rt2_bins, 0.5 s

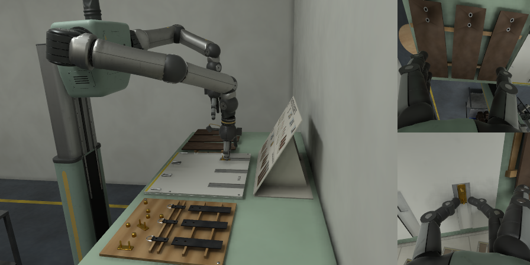R 537 113 23, -7 10 -99, 4 99 10, 14, tips 0 -16 144, 23 96 135, 0 16 146, -23 97 134. L 444 399 145, -1 -1 -100, 1 -100 1, 126, tips 0 76 145, 23 -74 147, 0 -74 147, -23 -74 147. Base. Camera 718 -1165 505, -22 94 -28, 98 21 -6

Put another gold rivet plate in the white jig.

0 120 101 154 128 128 128 223 128 129 128 128 130 126 128 128 128 128 129 127 128 128 128 128 128 128 0 128 128 128 128 128 128 128 128 128 128 128 128 128 128 128
